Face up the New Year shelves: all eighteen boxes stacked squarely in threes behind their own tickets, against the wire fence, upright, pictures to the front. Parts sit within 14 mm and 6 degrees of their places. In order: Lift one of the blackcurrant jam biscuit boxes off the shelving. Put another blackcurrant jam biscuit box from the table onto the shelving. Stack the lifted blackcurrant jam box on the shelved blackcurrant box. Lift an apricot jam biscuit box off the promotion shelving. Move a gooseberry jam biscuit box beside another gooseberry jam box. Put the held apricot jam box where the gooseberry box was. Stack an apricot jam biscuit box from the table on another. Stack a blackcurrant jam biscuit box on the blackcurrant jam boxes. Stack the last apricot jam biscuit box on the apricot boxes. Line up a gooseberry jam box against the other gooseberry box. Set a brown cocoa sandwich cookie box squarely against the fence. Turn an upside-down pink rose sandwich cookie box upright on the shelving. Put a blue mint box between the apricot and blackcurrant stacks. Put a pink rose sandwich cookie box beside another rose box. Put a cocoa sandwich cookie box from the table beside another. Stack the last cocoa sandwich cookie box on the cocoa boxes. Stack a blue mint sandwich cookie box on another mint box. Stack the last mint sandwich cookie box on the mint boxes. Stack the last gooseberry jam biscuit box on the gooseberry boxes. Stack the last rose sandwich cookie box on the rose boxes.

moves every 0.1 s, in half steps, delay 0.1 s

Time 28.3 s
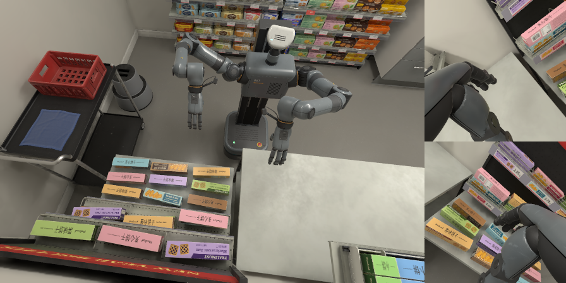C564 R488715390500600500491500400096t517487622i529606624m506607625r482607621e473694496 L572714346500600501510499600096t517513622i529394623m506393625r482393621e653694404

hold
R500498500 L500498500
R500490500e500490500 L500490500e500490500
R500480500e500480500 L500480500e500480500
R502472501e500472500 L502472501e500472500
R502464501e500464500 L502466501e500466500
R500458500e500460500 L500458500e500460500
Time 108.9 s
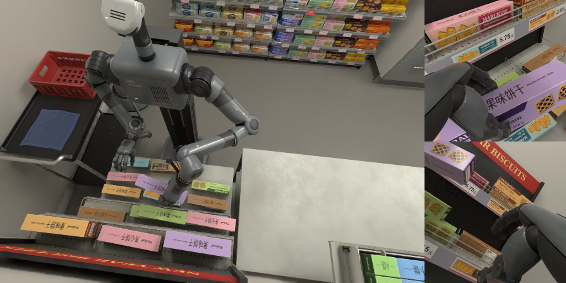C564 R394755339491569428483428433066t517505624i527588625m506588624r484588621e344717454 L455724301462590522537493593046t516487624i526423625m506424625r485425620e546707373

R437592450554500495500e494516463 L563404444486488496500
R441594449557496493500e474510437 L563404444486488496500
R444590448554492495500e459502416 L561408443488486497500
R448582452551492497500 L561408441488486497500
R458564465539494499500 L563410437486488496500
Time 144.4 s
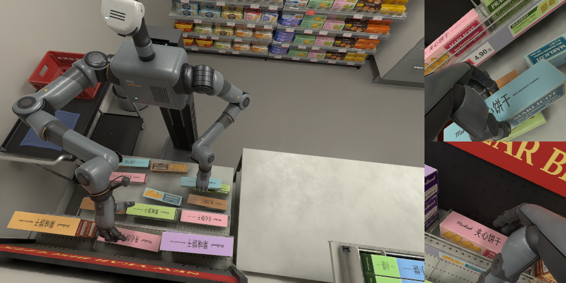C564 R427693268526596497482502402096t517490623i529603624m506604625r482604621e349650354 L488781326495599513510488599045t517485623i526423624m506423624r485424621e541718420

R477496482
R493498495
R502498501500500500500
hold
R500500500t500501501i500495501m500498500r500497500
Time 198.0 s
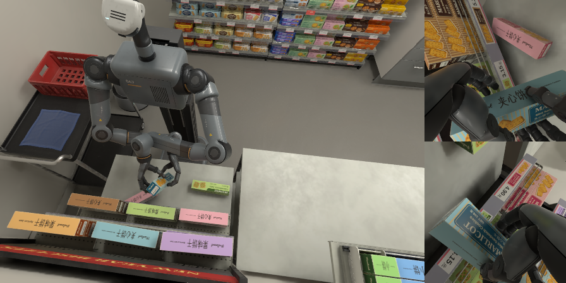C564 R444765326437523426577520440046t517515623i526576624m506577625r485578621e371719373 L435752320561567458577462551071t517498624i528410625m506410625r484410621e511692334

Lt500490500i499511500m500512500r501512500
Lt500490500i499510500m500505500r501506500
Rt501512498i500494499m500496499r500498500 Lt500502500i500501500m500500499r500505500
R498500499t500504500i500498500m500499500r500499500 Lt500495499i500502499m500500499
R496500498t500499500i500501500m500501500r500501500 Lt501489499i500505499m500502499r500501500
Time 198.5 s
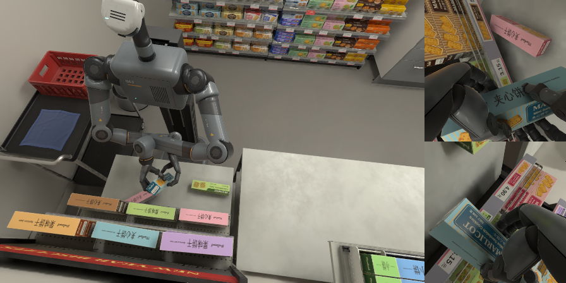C564 R444765326437523426577520440046t517515623i526577624m506578625r485578621e371719373 L436754319561567458577462551050t517489624i526422625m506422625r485424621e512692334

Rt500499500i500501500m500501500r500502500 Lt501484498i499508499m500504500r500502500
R499498502t500499500i500502500m500502500r500502500
R500498504t500498500i500502500m500502500r500503500 Lt500484498i499511499m500507499
R501496509t500495500i501506500m500506500r500505500 Lm500507499r500503499
R511494520t500490500i501510500m500510500r499510500
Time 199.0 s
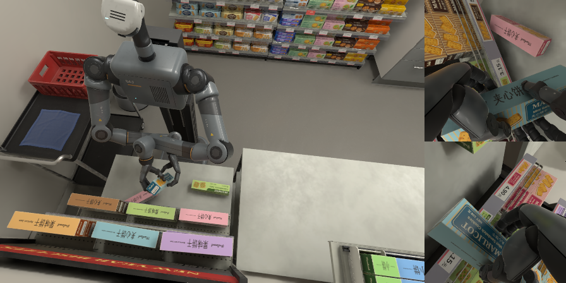C564 R443765326437523426577520440051t517512623i527579625m506580625r484581621e371719373 L436754319561567458577461551047t517486624i526422625m506423624r485425621e512692334

R526492532t500492500i501509500 Lt501484498
R539492553502504494500r500505500
R540496571504510484500t500499500e537524526 L500494500502498501500
R516510576509518469500e511536552 L499476491503494508500
R483528571513524458500e477542575 L496454479508486518500
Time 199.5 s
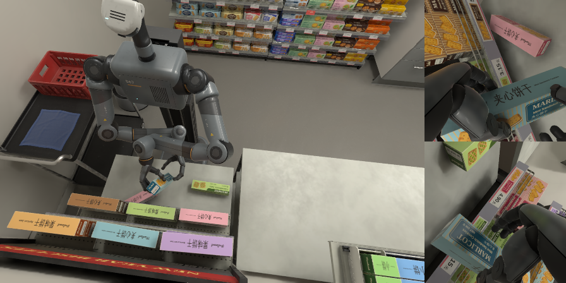C564 R450763337436528429576517437070t516503623i527590625m506590625r484590621e377723377 L436753319561567458577461551046t517486624i526423625m506424624r485426621e512692334

R454538563515528454500 L491426464513476531500
R440538555513530453500 L489402454515468541500
R433538537511534453500 L493388445516466546500
R425536519511534453500 L499386441515464547500e543464507
R418530500510534454500 L503384441513464551500e539466510
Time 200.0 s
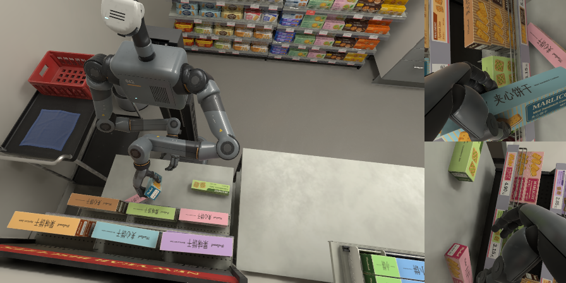C564 R439773354439563452560496420070t516503623i527590625m506590625r484590621e365730395 L434733309545587480573477565046t517486624i526423625m506424624r485426621e521686336

R412524487510536454500 L504382439511464552500e540470513
R408516477508536456500 L508386440510466550500
R403512468508534456500e413454537 L511386437507466551500
R402504464506534455500e414444534 L514392434504468552500
R400500458505534452500e417436537 L517394429504470554500
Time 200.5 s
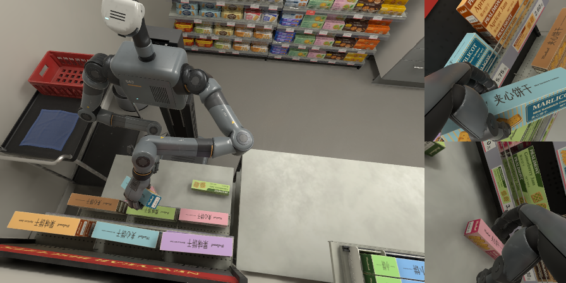C564 R416780351460589476526486405070t516503623i527590625m506590625r484590621e342723407 L434703293503600499554500584046t517487624i526423625m506425624r485426621e531678339

R401498457505532452500e426434538 L516404424503472551500
R402496459503530456500e435432536 L517414418499472549500
R422496468501524466500 L513434406497472544500
R448496478501516477500 L511452401497472538500
R474500489501508487500 L508474419497478527500
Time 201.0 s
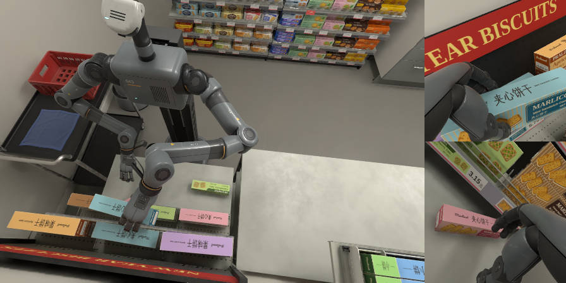C564 R392780341494599486492486401070t516503623i527590625m506590625r484590621e324706416 L436678271458591495525517595046t517487624i526423625m506425624r485426621e533678340

R493500497 L506490444497486518500
L503498473497492507500
hold
hold
hold
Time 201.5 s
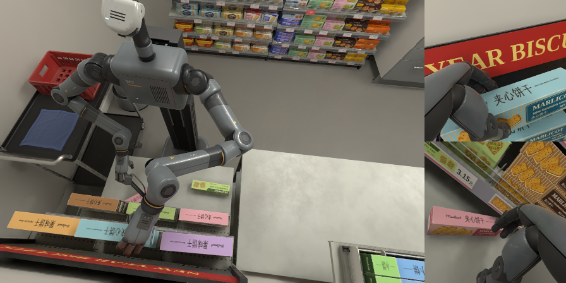C564 R389780339499599487488487402070t516503623i527590625m506590625r484590621e322704418 L437674258447584488511520597046t516487624i526423625m506425624r485426621e530681339

hold
hold
L502514496503502499500
L500530494503504497500
L499538491504504495500
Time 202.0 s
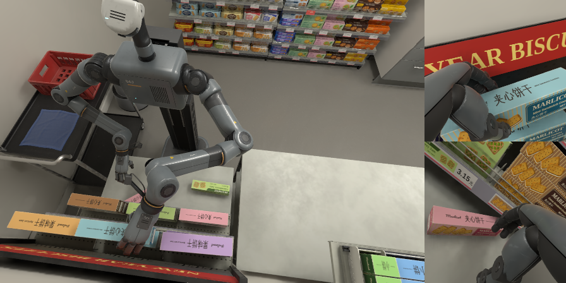C564 R389780339499599487488487402070t516503623i527590625m506590625r484590621e322704417 L437676258447584489511520597046t516487624i526423625m506425624r485426621e530681339

L501538492506502496500
L500530494505500498500
L501520498503500497500t501487499i500507499m500504499r500501500
L500506500503500499500t500496500i500502500m500501500r500501500
L501500503t500501500i500499500m500499500r500499500
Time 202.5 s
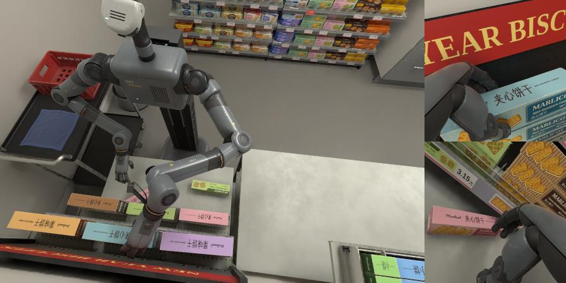C564 R389780339499599487488487402070t516503623i527590625m506590625r484590621e322704417 L437684256450586494514515598046t516487624i526423625m506425624r485426621e529683339

L500498504t500501500i500498500r500498500
L500494504t500501500i500498500m500498500r500498500
L500480504496500500500t500502500i500498500m500498500r500497500
L500462504488500502500t500505500i501495500m500493500r499493500
L502450512486500503500t501507500i501492500m500490500r499489500
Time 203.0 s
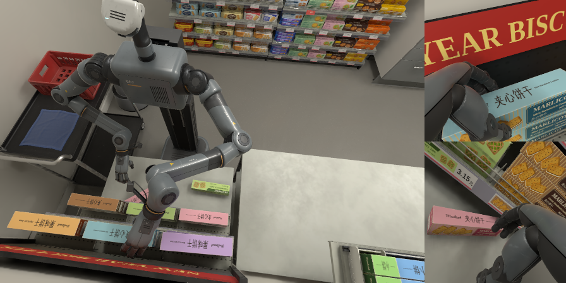C564 R389780339499599487488487402070t516503623i527590625m506590625r484590621e322704417 L437683257450586493514516598052t516490624i527420625m506422625r485423621e529682339

L505446524487500501500t501505500
L518454551489500495500t500502500
L531472576495502491500r500498500
L549502590502502490500t500499500e567488552
L563534589507502488500e573490565
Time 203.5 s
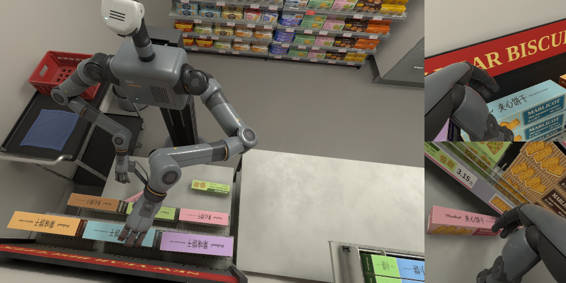C564 R389780339499599487488487402070t516503623i527590625m506590625r484590621e322704418 L441671267451586484514526596066t517495624i527413625m506412625r484413621e535680342

L567564573512504488500e571498575
L565584553513504490500e561504577
L562598539513504490500
L559606531513504490500
L558604528510504491500
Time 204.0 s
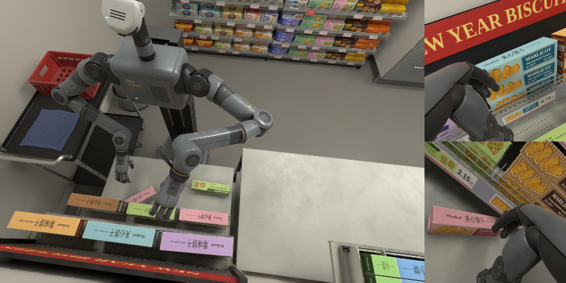C564 R389780339499599487488487402070t516503623i527590625m506590625r484590621e322704417 L458688284460591492519517597066t517495624i527412625m506412625r484412621e553680362

L556604528510504491500
L556608528510504491500
L553606529510504491500
L553606533508502490500
L552604537506500490500
